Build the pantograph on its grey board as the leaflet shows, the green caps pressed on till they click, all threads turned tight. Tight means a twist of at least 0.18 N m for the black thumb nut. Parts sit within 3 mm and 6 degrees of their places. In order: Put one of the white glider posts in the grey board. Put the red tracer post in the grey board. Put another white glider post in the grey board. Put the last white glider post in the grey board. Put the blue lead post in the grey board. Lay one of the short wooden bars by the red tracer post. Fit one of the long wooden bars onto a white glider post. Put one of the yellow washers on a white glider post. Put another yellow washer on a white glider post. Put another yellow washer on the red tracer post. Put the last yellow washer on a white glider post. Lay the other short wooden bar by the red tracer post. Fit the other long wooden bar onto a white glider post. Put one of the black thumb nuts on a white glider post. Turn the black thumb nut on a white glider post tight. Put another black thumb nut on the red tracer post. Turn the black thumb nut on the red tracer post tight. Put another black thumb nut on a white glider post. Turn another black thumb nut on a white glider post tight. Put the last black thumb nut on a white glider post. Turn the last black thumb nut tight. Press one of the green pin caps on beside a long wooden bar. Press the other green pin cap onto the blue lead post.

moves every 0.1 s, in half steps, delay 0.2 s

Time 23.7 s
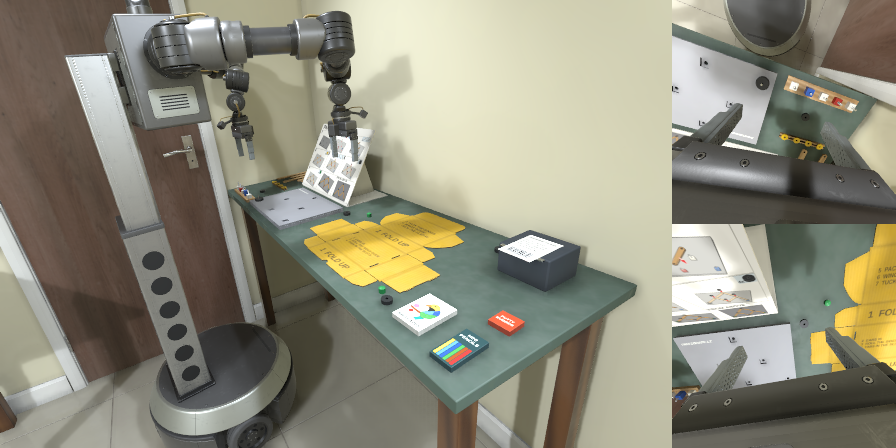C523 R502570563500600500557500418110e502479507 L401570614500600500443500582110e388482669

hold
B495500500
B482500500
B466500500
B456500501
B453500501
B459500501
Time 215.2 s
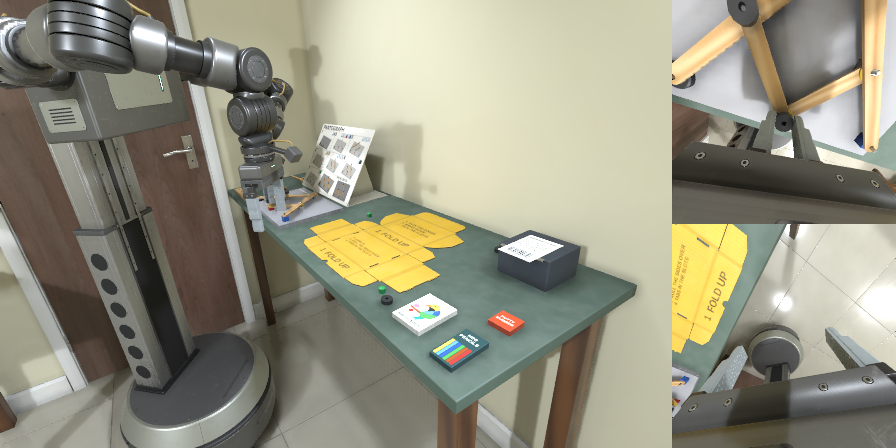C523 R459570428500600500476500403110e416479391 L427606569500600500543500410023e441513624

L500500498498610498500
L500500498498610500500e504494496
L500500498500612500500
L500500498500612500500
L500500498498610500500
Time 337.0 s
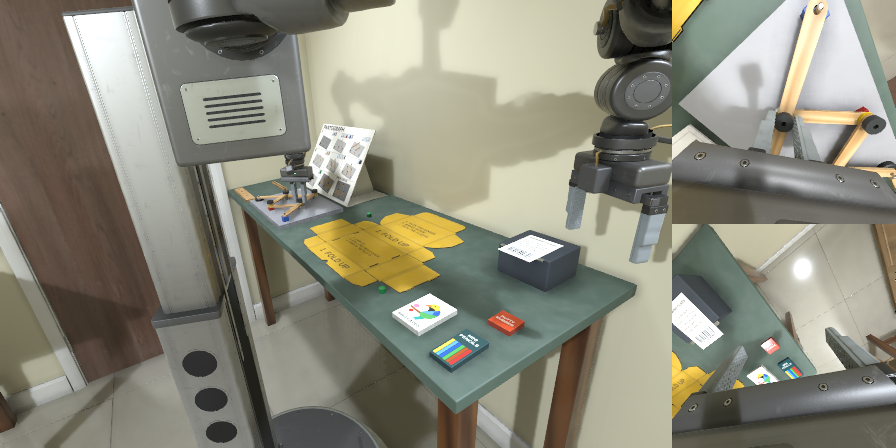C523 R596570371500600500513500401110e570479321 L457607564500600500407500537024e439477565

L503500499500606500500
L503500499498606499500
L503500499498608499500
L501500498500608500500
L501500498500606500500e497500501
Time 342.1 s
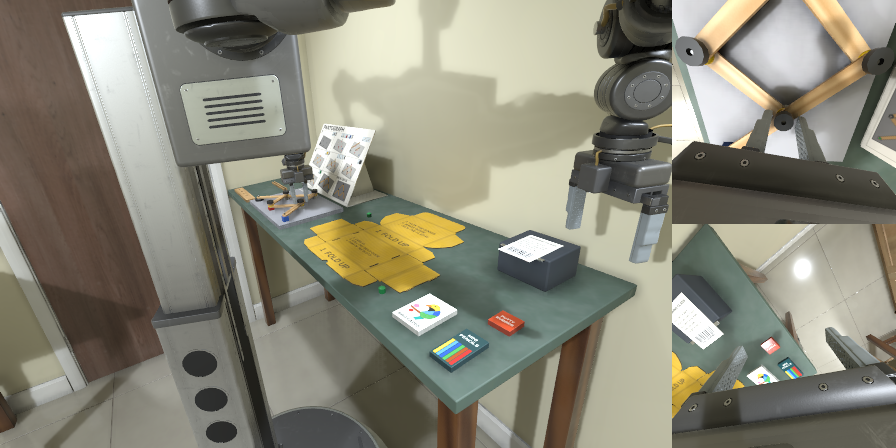C523 R596570371500600500513500401110e570479321 L457607564500600500587500550033e442476565

L500500500500394500500
L500500500500394500500e491502500
L500500500500394500500
L500500500500394500500
L498500499500394500500
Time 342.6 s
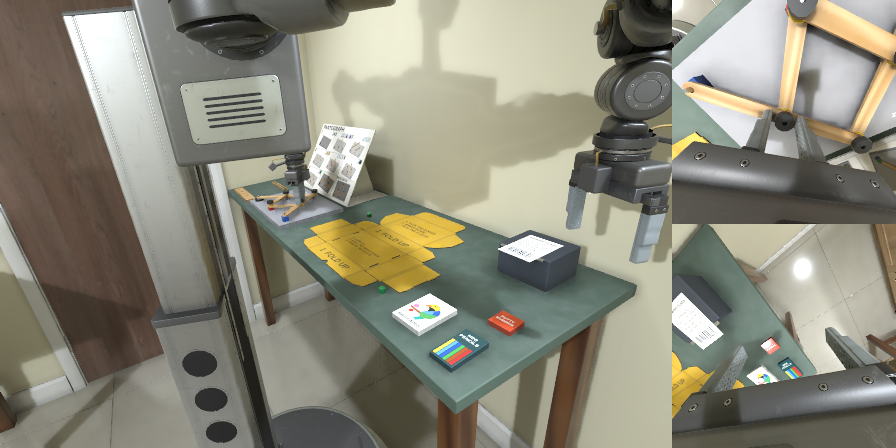C523 R596570371500600500513500401110e570479321 L457607564500600500508500600033e441477565

L500500500498394499500
L500498500498394499500
L500498500500392500500
Re499500502 L501500498500400500467e492504498
L501500498500432500500
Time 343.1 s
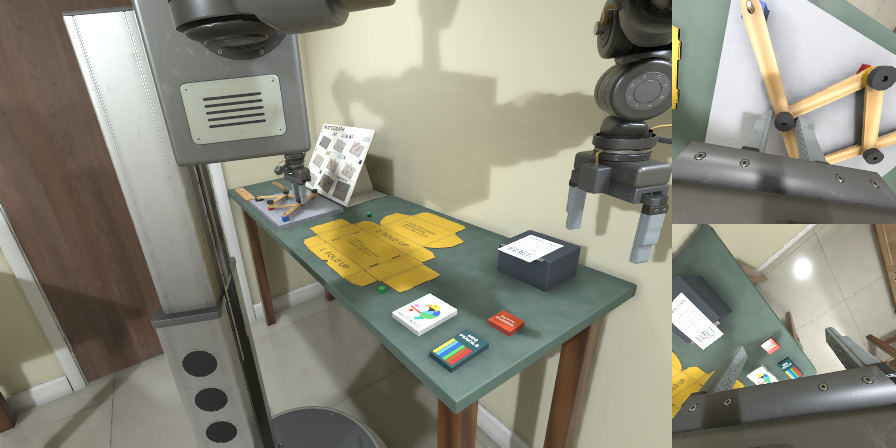C523 R596570371500600500513500401110e570479321 L457607564500600500422500563033e440477565

L500500500500468500500
hold
L500500500
hold
hold
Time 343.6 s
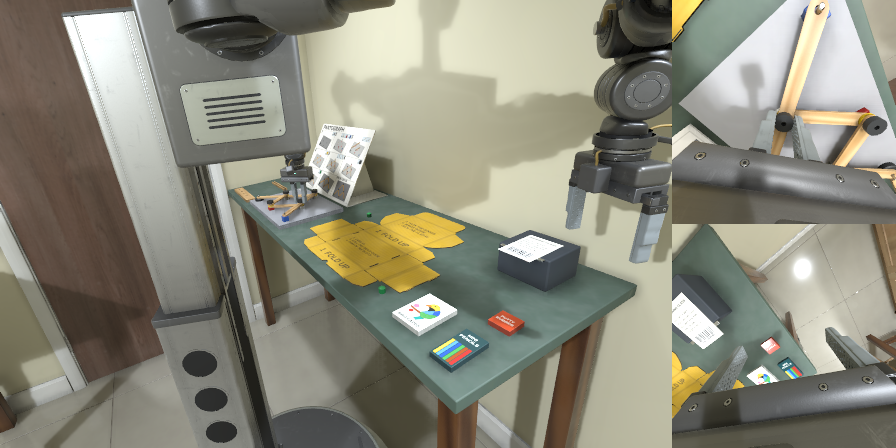C523 R596570371500600500513500401110e570479321 L457607564500600500406500534023e439477565

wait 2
L500500500500546500500
L500500500500590500500
L500500500500610500500
L500500500500610500500
L501500498500610500500
L503500499500606500500
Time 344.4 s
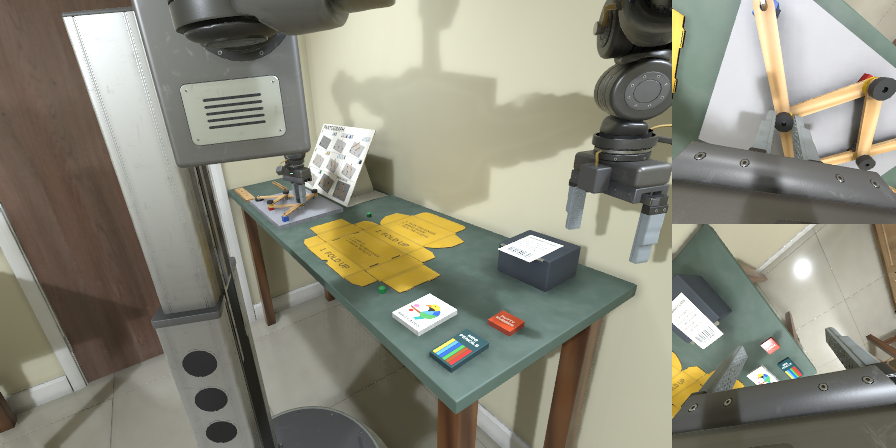C523 R596570371500600500513500401110e570479321 L457607564500600500444500583023e440477565

L503500499500582500500
L503500499500554500500
L503500499501540498500
L503500499501538498500
L503500499500536500500
